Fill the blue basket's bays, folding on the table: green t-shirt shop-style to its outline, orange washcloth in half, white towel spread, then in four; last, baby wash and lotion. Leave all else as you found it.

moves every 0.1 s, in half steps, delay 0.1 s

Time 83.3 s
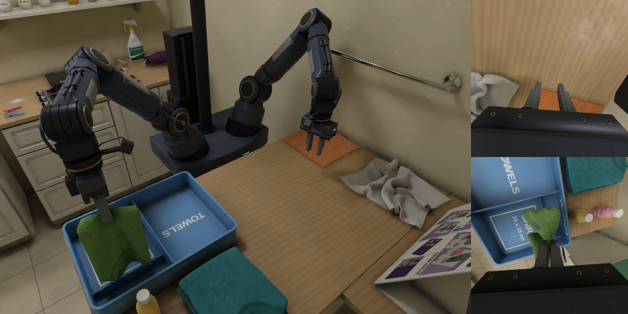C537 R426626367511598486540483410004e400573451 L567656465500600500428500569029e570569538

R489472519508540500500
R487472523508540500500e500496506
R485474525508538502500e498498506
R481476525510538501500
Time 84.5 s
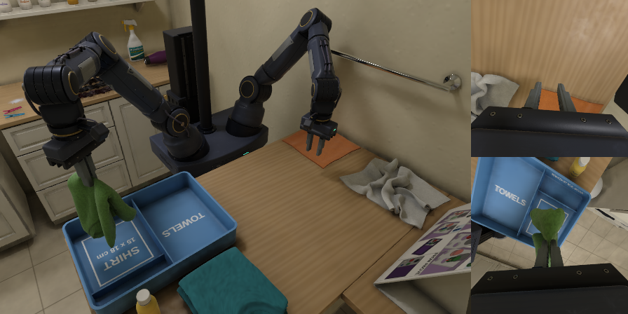C537 R416613382502600497461498408004e404566460 L567656465500600500428500569029e570569538

R470484542504540502500
R470486542502540502500
R470486544500540502500
R470488544500540500500
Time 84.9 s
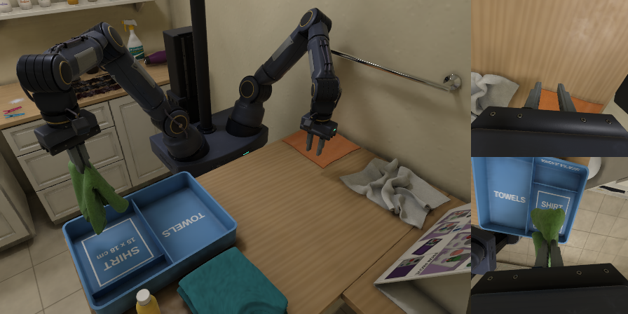C537 R410610390500600500437500423004e408562468 L567656465500600500428500569029e570569538

R470488546500540500500
R470490544500538500500
R468490546500540500500
R468492544500540500500e561484517
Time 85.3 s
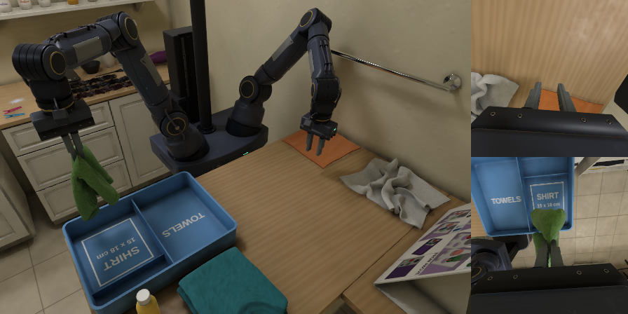C537 R404608398500600500418500443004e418556475 L567656466500600500428500569029e570569538

R468494544500538500500e563486509
R468496546502538500500e560490505
R470496546502538500500e556494499
R468498546500540500500
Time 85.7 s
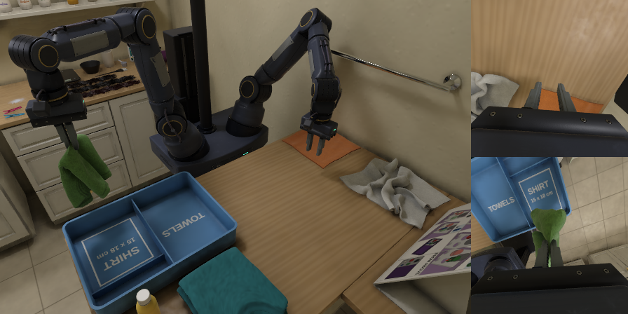C537 R397607407500600500405500469004e431553478 L567656465500600500428500569029e570569538

R468500546500540500500e546500492
R468504544500540500500e543502488
R468508544502540500500
R468512542500540500500
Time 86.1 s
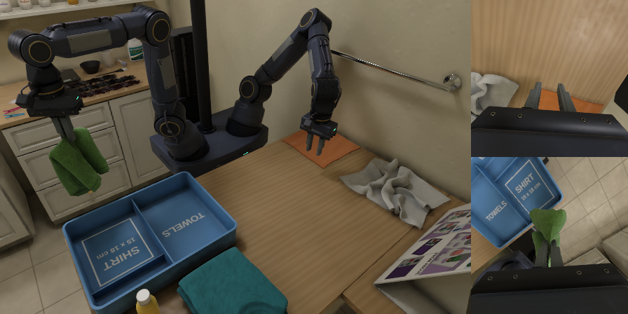C537 R391608416500600500400500496004e440553476 L567656466500600500428500569029e570569538

R472516540500538500500e531506478
R474522537500540502500
R476528533500540502500
R482532529500538500500e517508475
